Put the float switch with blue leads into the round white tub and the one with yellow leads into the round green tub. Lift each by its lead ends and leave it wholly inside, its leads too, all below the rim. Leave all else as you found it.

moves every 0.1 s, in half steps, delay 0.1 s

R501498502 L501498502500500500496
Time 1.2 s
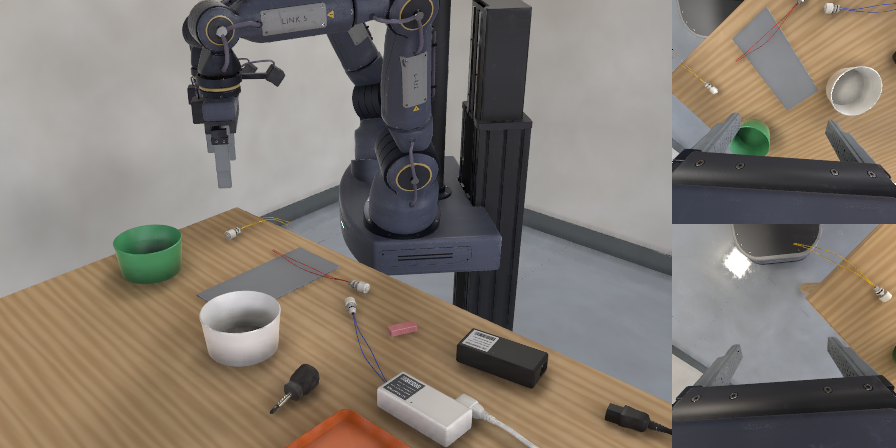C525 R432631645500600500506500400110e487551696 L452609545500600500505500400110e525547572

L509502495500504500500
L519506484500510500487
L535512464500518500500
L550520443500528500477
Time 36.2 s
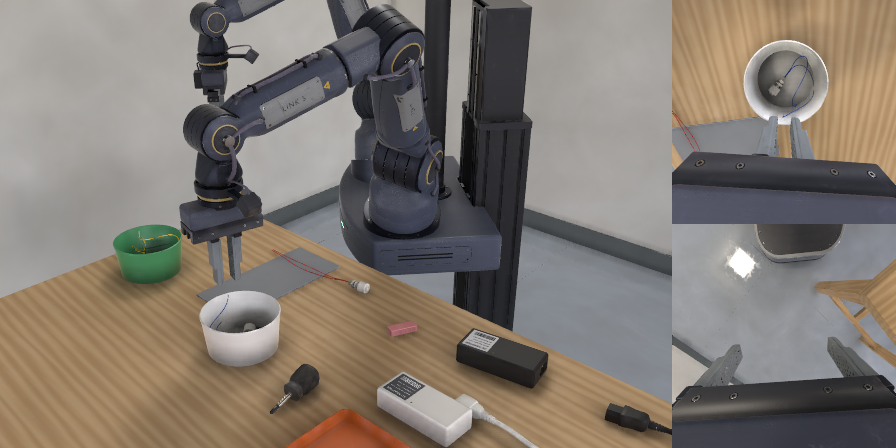C525 R431631674500600500506500400110e495548712 L453639510500600500414500449016e517559551

L501518502
L501538502
L504550503
L504544503
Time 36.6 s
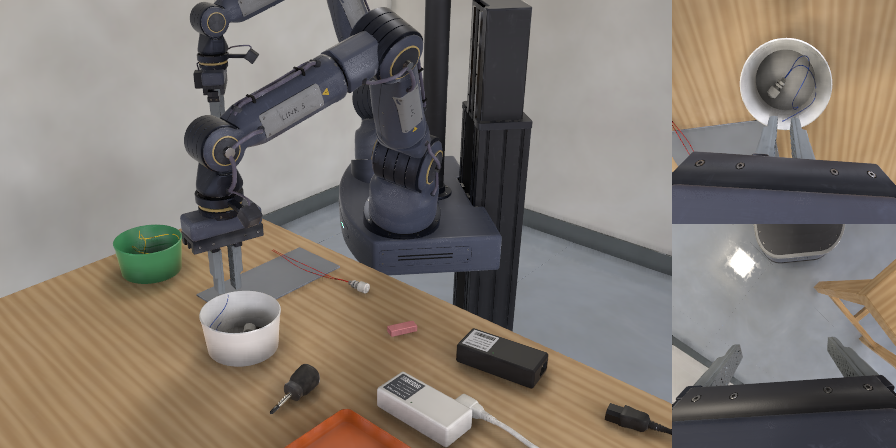C525 R431631674500600500506500400110e495548712 L453644510500600500414500449016e516560550

L502526504
L501508502
hold
L503498501499500498484
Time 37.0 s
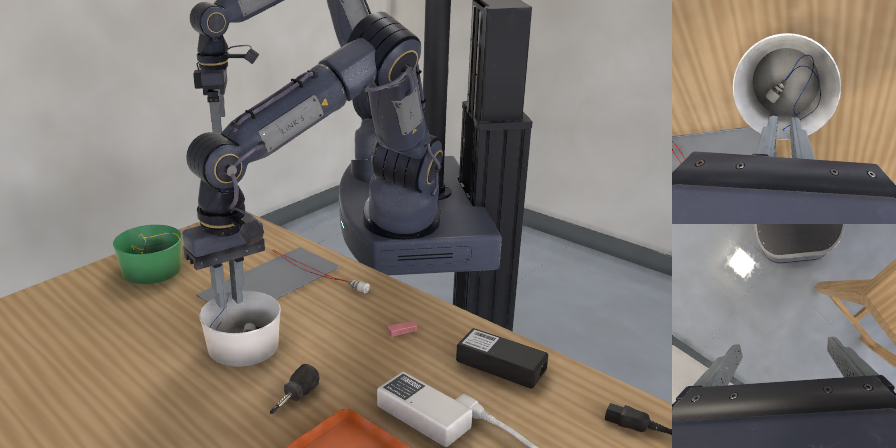C525 R431631674500600500506500400110e495548712 L453649510500600500414500449016e515562549

hold
hold
hold
hold
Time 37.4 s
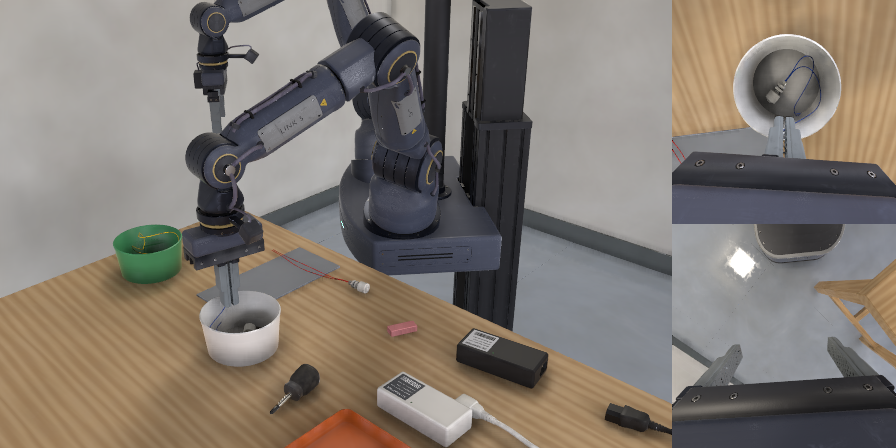C525 R431631674500600500506500400110e495548712 L453649510501600500414500449000e515562548

hold
L501500502
L502510499
L505524497
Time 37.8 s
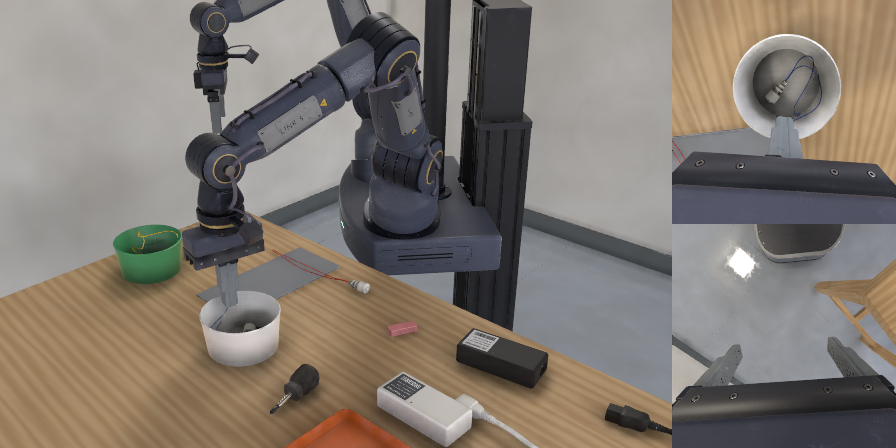C525 R431631674500600500506500400110e495548712 L453649510500600500414500449000e515562548

L507532496
L505532497
L502528499
L502524499499500503520
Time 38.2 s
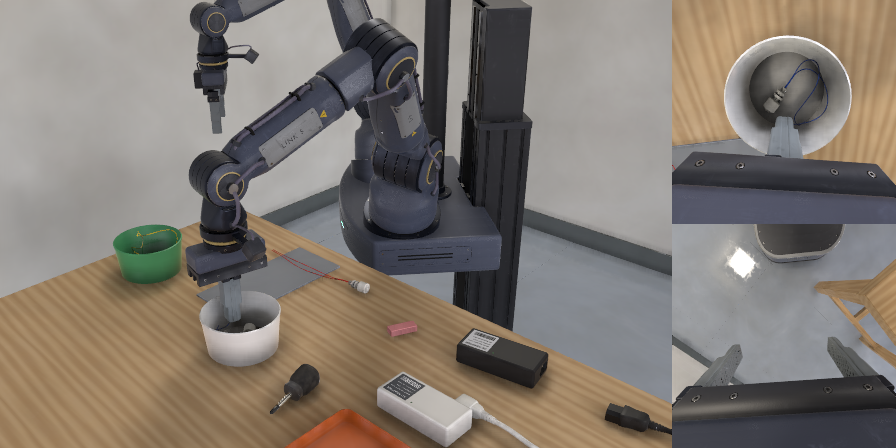C525 R431631674500600500506500400110e495548712 L454656509501600500414500449000e514564547

L503514501
hold
hold
hold
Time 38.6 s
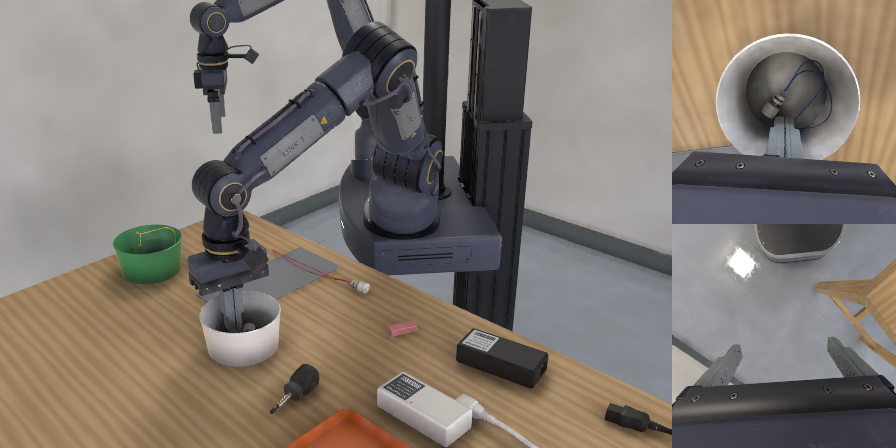C525 R431631674500600500506500400110e495548712 L454659508500600500414499449008e514565546

hold
hold
hold
hold
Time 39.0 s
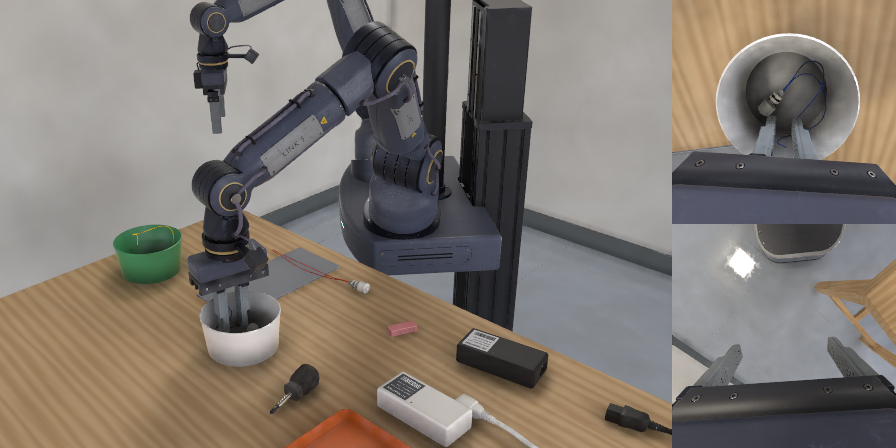C525 R431631674500600500506500400110e495548712 L454659508500600500414499449020e514565546

hold
hold
hold
hold
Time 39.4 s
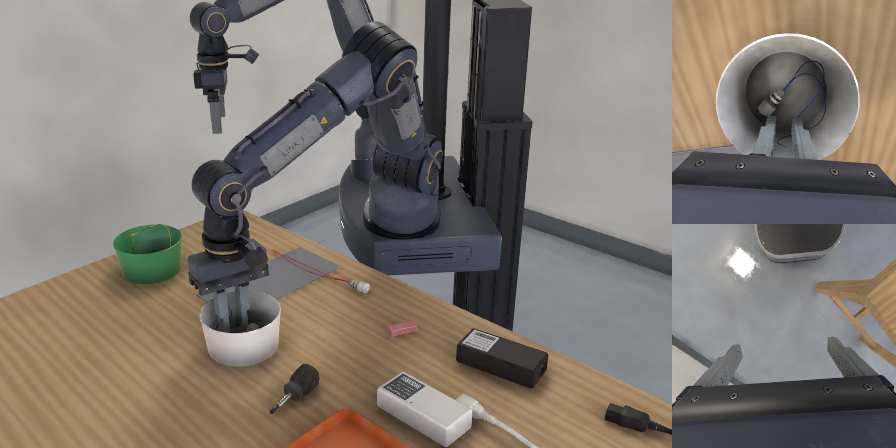C525 R431631674500600500506500400110e495548712 L454659508500600500414499449020e514565546

hold
hold
hold
hold
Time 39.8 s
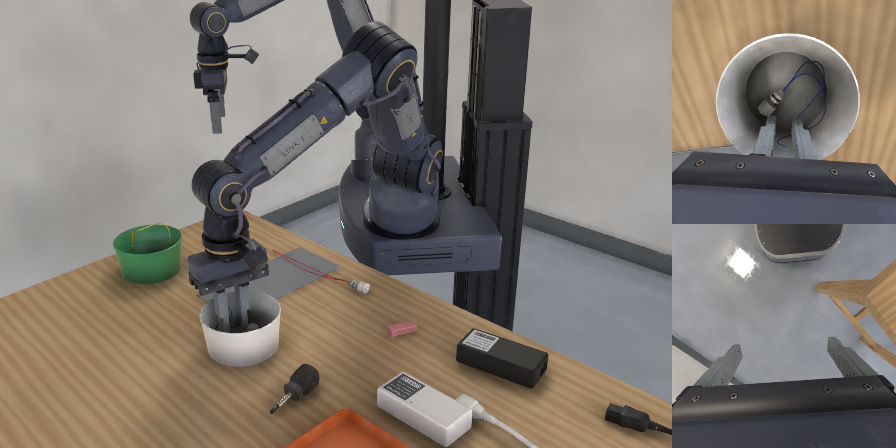C525 R431631674500600500506500400110e495548712 L454659508500600500414499449020e514565546

hold
hold
hold
hold
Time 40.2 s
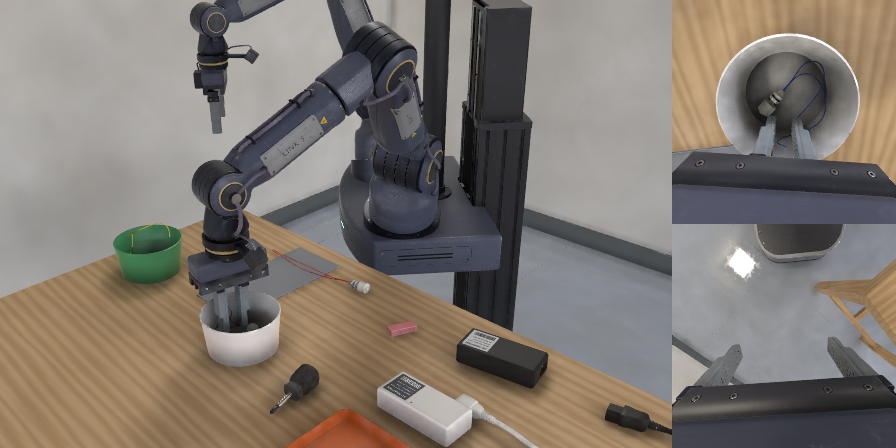C525 R431631674500600500506500400110e495548712 L454659508500600500414499449020e514565546

hold
hold
L501476502
L499450503500498500500
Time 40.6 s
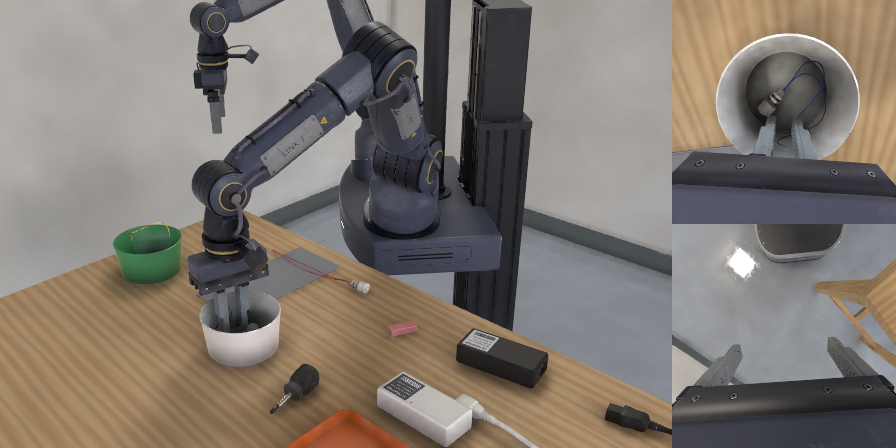C525 R431631674500600500506500400110e495548712 L454659508500600500414500449020e514565546

L494420510500494500500
L486406521500490500503
L467412541500484500500
L450434564500480500500e488492515
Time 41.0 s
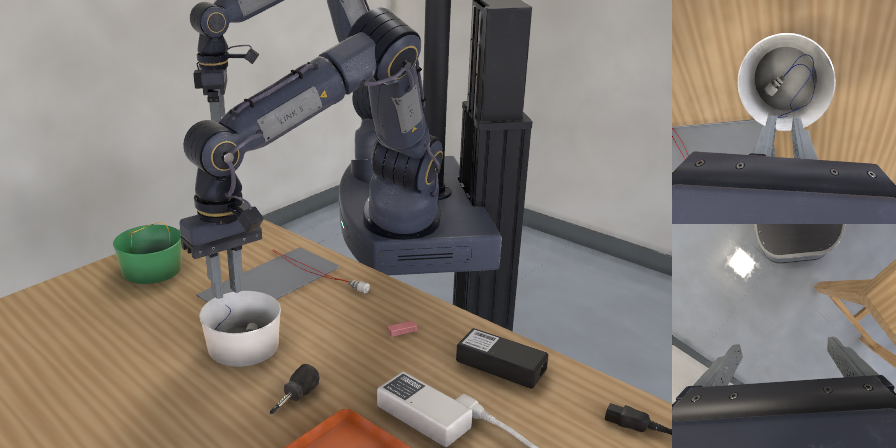C525 R431631675500600500506500400110e495548712 L451642511499600499417499445020e515560550

L435452578500478500500
L432466582500478500500
L428476588502478499500
L430484587502478499504
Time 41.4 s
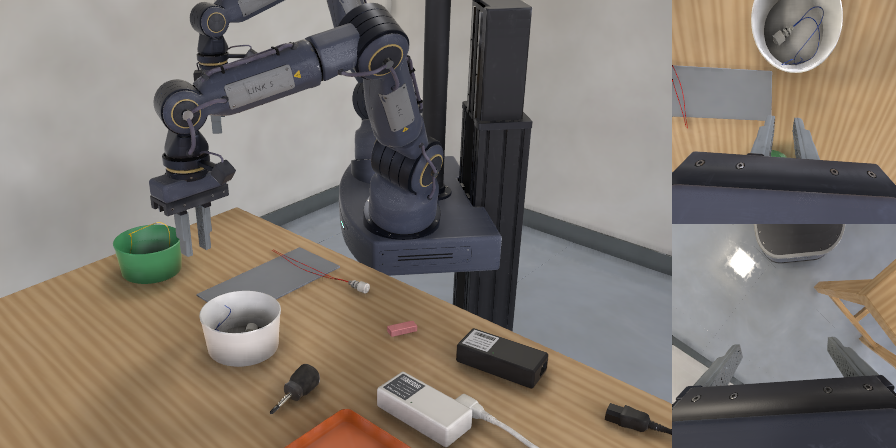C525 R431631674500600500506500400110e495548712 L438633527500600500427500432023e511559553

L428490588500478500500
L427496587500478500500
L428502588500478500500
L428506588500478500500
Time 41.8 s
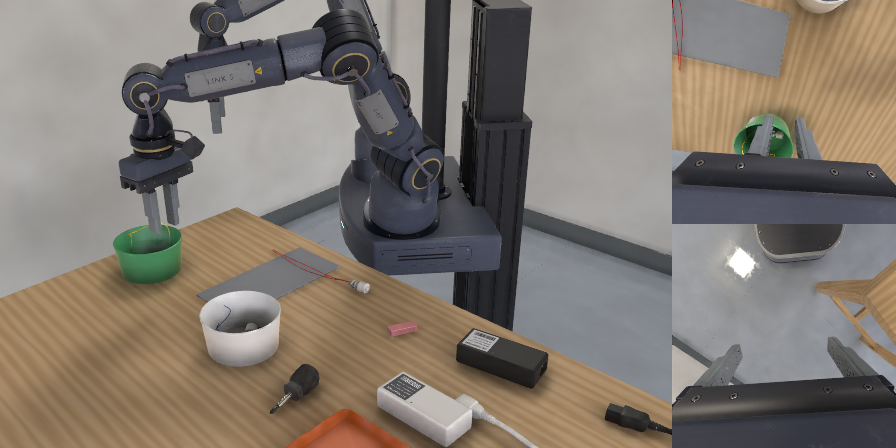C525 R431631675500600500506500400110e495548712 L422632545501600500438500421027e500562556

L430510587500480500500
L432514582501480502503
L447516568501484502500
L464514548500488500500
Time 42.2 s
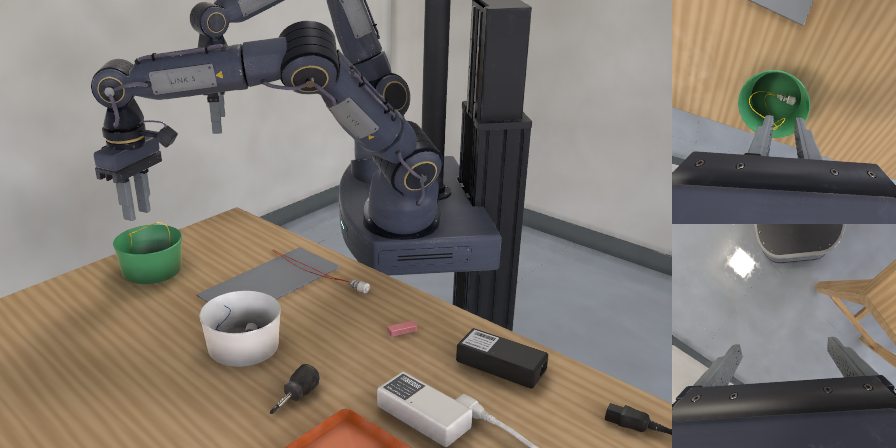C525 R431631675500600500506500400110e495548712 L407635563501600500451501413027e486567561

L481508525
hold
hold
hold
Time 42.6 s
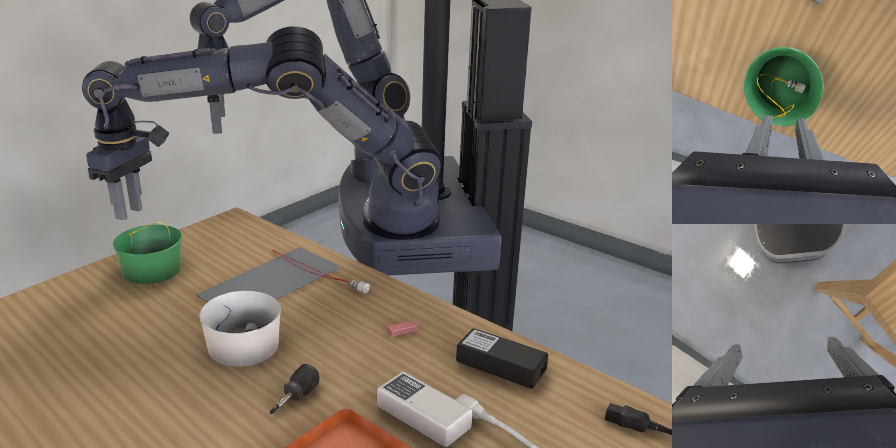C525 R431631675500600500506500400110e495548712 L403636567501600500454501411030e481569564

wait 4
L504498498
hold
hold
hold
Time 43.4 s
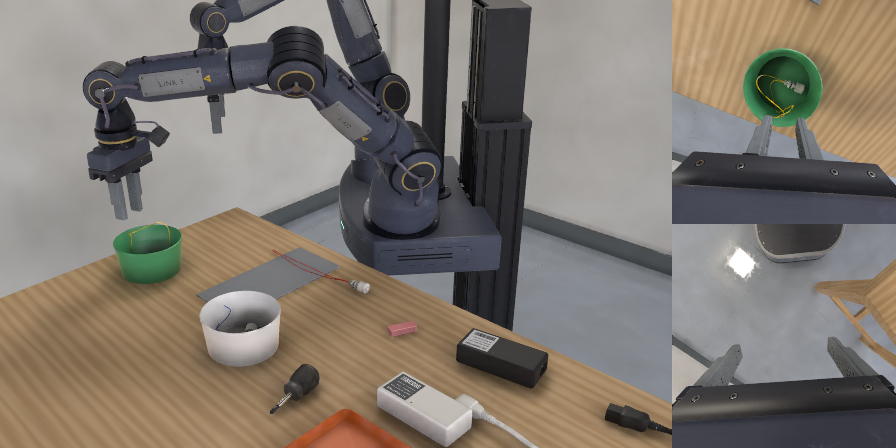C525 R431631675500600500506500400110e495548712 L403636567501600500454501411030e481569563

L500512504499508503500
L498526505499518503497
L497536504501522502500
L499542503500520500500
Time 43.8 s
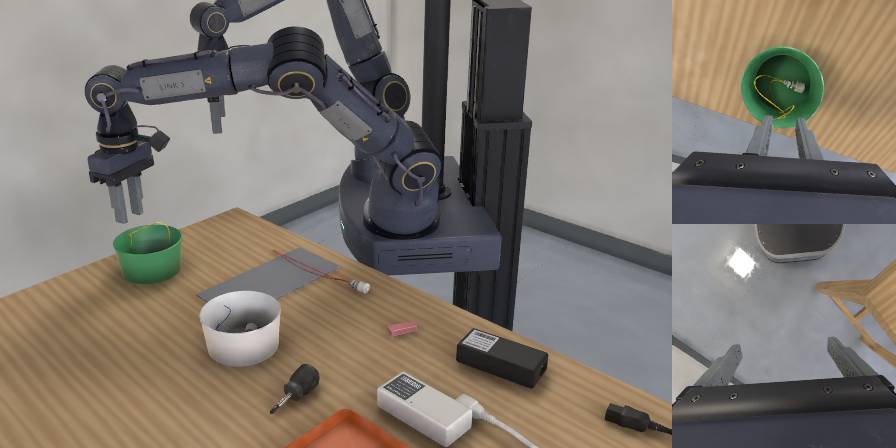C525 R431631675500600500506500400110e495548712 L403639567500600500449500414030e481569563

L499540503500512500500e491518487
L501532502500506500500
L503518501
hold
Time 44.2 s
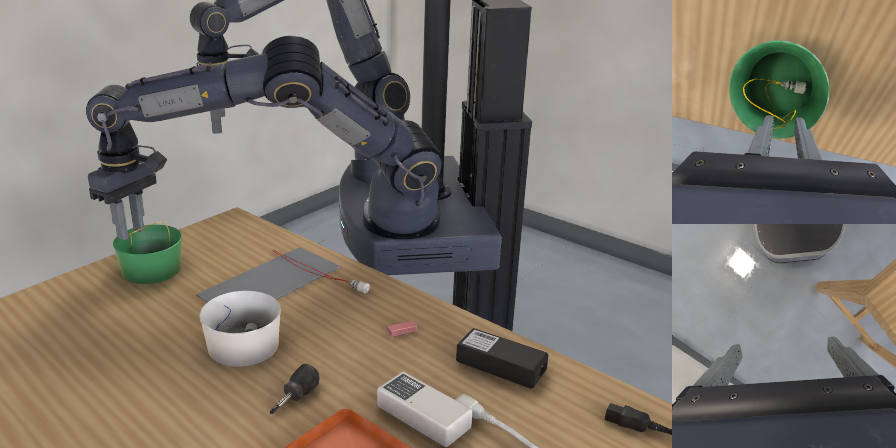C525 R431631675500600500506500400110e495547712 L403647568500600500440500420027e479573561

L501498502
L501498502500500500473
hold
hold
hold
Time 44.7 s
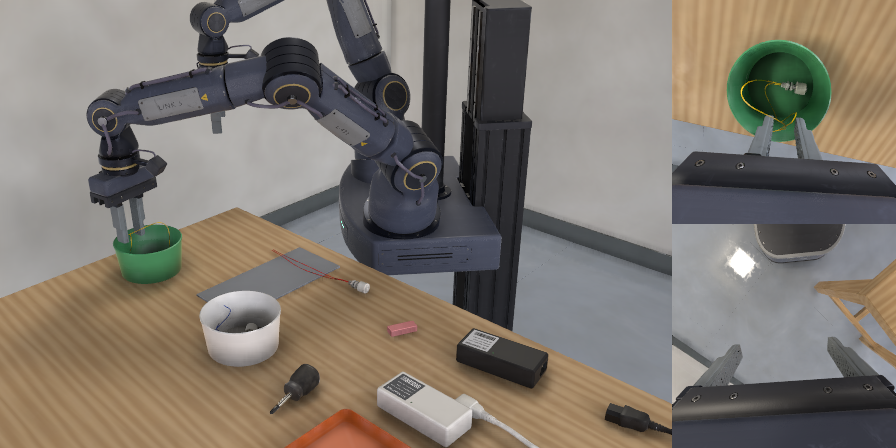C525 R431631675500600500506500400110e495547712 L403648568500600500440500420027e479573561

hold
hold
hold
hold
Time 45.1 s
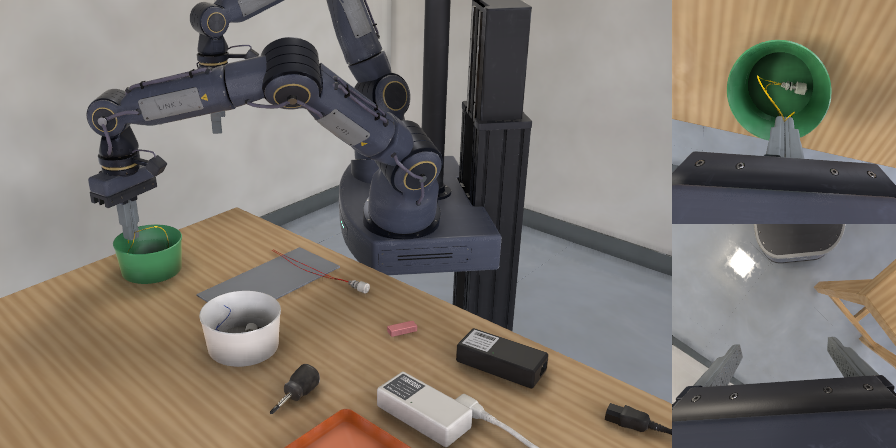C525 R431631675500600500506500400110e495547712 L403648568500600500440500420000e479573561

L503498501501502502500
L504500500505512502500
L507504501509524500500
L509506500513532500500
L510506502514534502500
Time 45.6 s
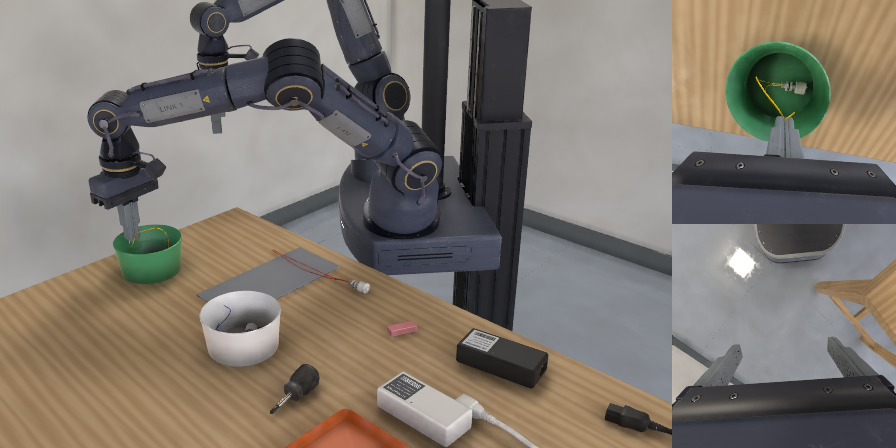C525 R431631675500600500506500400110e495547712 L403649568500600504434503425000e480573559

L510506502514534502500
L508508503515534503500
L507508501515532503500
L510506502515532503500
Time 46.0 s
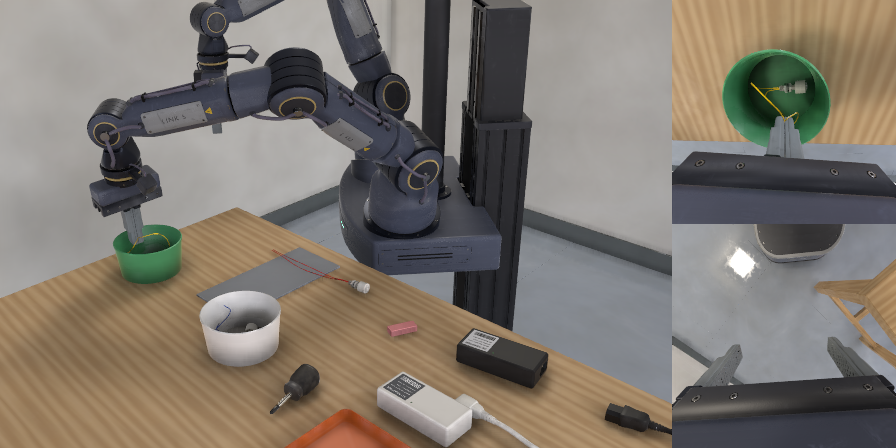C525 R431631675500600500506500400110e495547712 L405651568501599514417509445000e481576555

L508506503514534506500
L508508503515532508500
L510510502515532508500
L510510502515532508500
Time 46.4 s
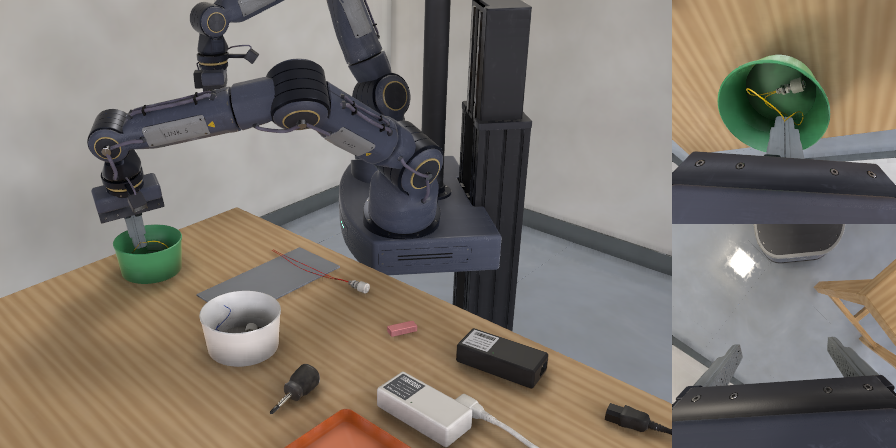C525 R431631675500600500506500400110e495547712 L406652568501597525406510467000e482579550

L508510503515532508500
L508510503515530508500
L510510502514530511500
L510510502515530512500
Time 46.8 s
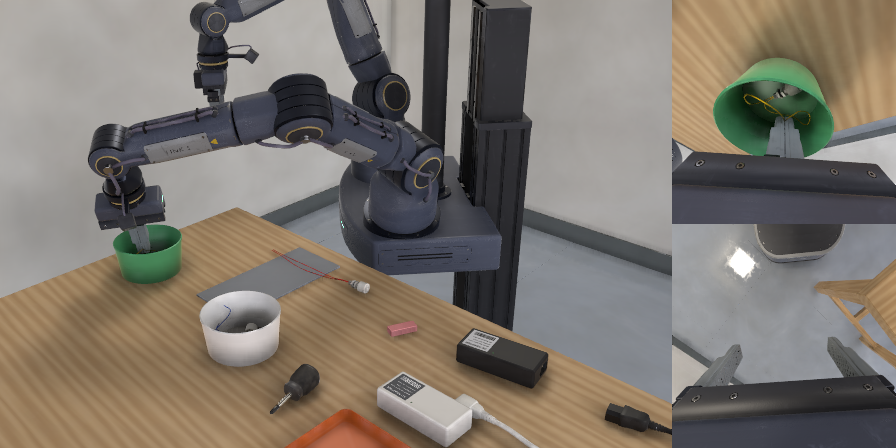C525 R431631675500600500506500400110e495547712 L408655568503594535401507491000e483584546

L510512502515530512500
L508512503515530512500
L507512501513526512500
L507510501512522510530
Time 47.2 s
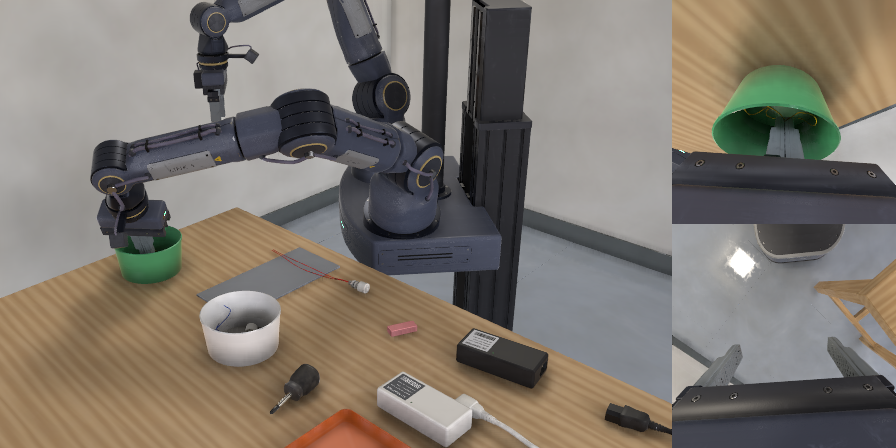C525 R431631675500600500506500400110e495547712 L409658568504589545401497514000e484589542

L505504502508512507500
hold
hold
hold
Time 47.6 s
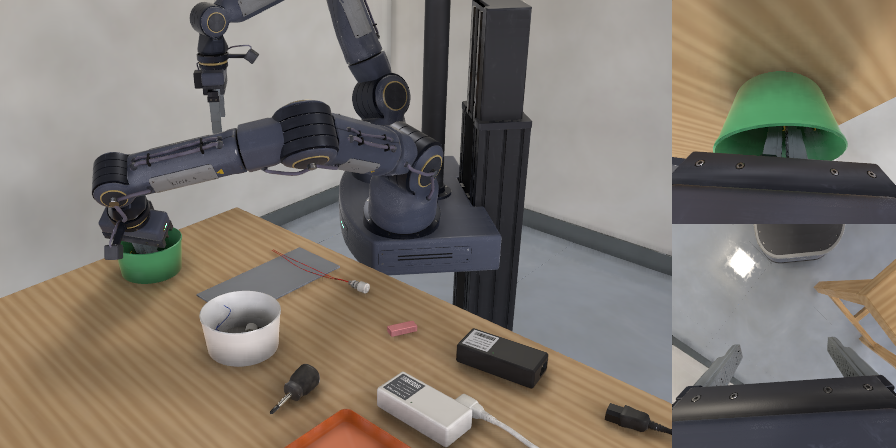C525 R431631674500600500506500400110e495547712 L410659568504587550403491523012e484591540

hold
hold
hold
hold
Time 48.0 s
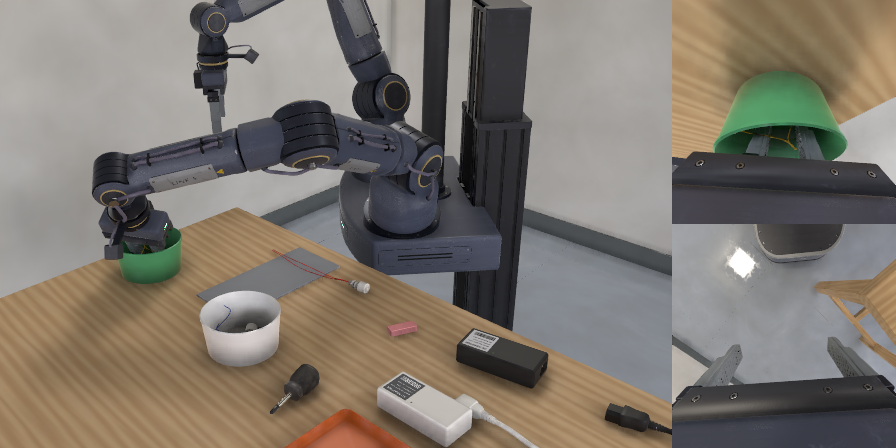C525 R431631675500600500506500400110e495547712 L410659568504587550403491523030e484591540

L501498502
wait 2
L498480505498500501508
L495458507497500499516
L496428509493500499500
L501412506485500501526e506458524
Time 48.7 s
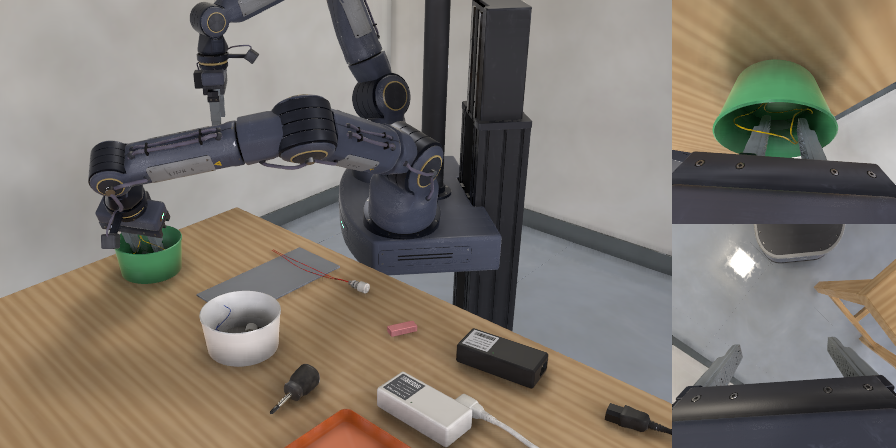C525 R431631675500600500506500400110e495547712 L409654569504587548403492523041e484590541

L502400513475500504500
L502402521468500503520
L502404530465502502500
L501408538465500502526
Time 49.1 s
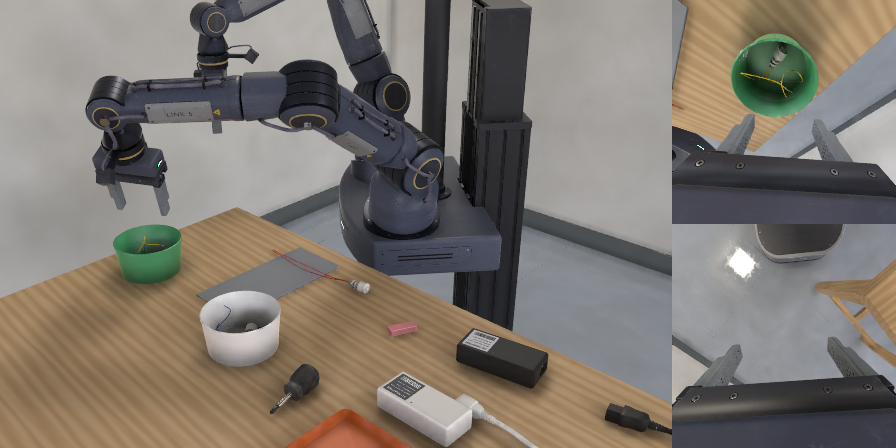C525 R431631675500600500506500400110e495548712 L409633572502595531403495524080e486578548

L502414548465500502500
L502424557466500504516
L501452555472500503500
L502478544479500502500
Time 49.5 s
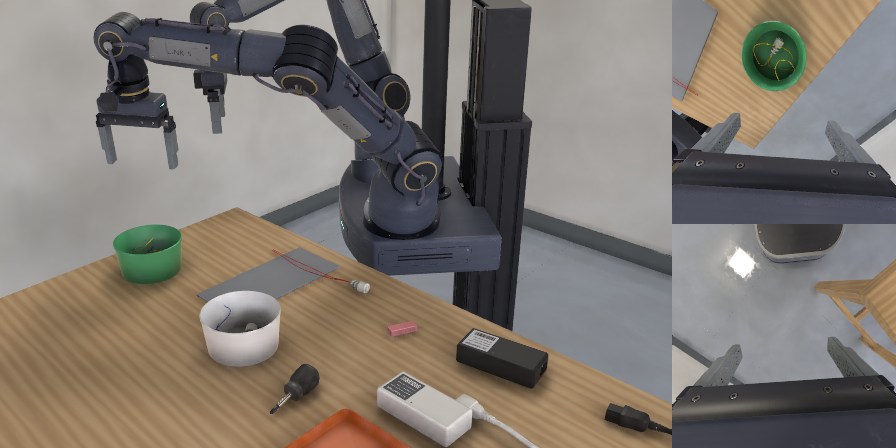C525 R431631675500600500506500400110e495548712 L409617582500600507403499525110e485568561

L502494526
hold
L503500501500500500500
hold
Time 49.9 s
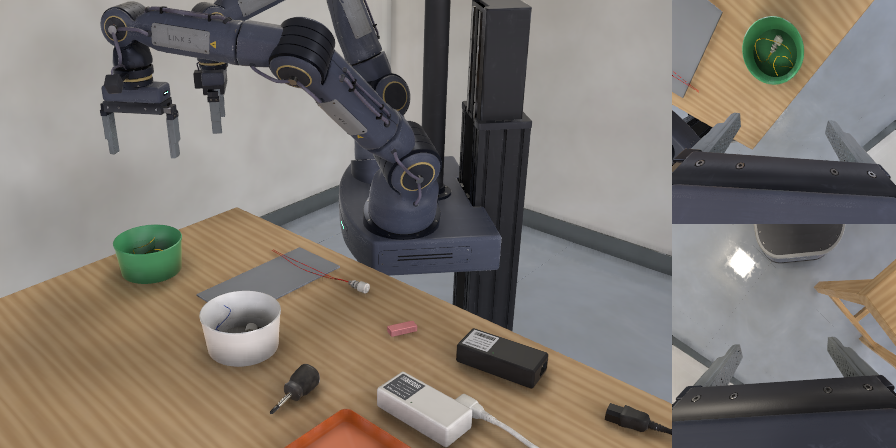C525 R431631675500600500506500400110e495548712 L409616587500600500403500525110e484566565

hold
hold
hold
hold
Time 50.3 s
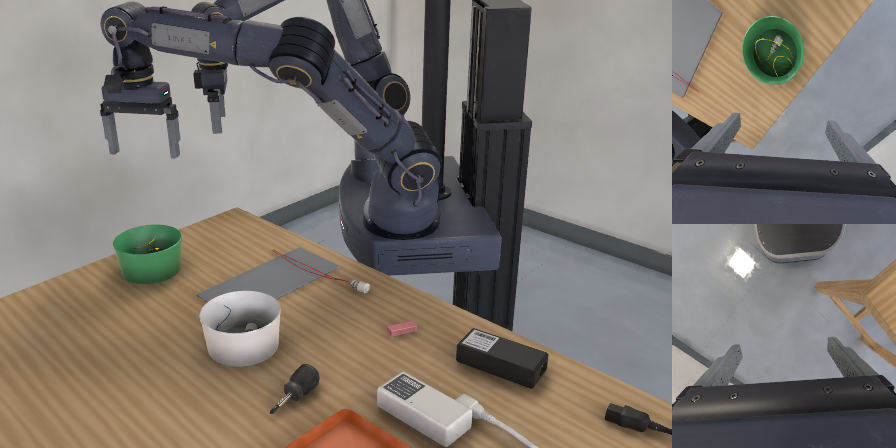C525 R431631675500600500506500400110e495548712 L409616587500600500403500525110e484566565

hold
hold
hold
hold
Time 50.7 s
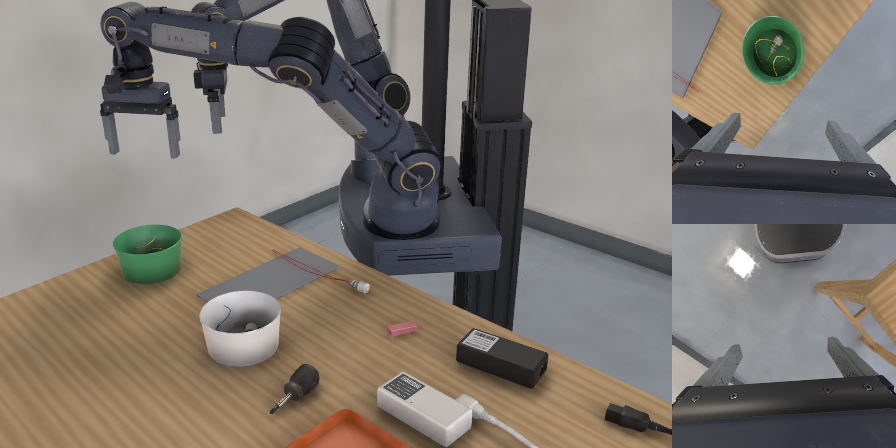C525 R431631675500600500506500400110e495548712 L409616587500600500403500525110e484566565

hold
hold
hold
hold
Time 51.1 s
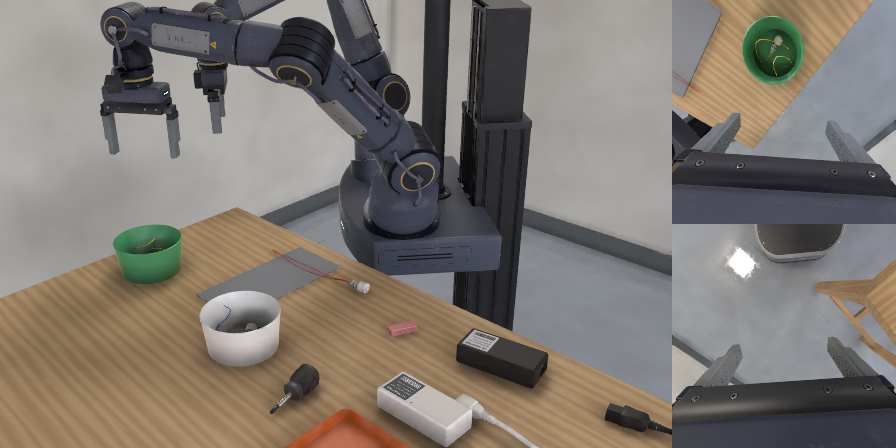C525 R431631675500600500506500400110e495548712 L409616587500600500403500525110e484566565

done
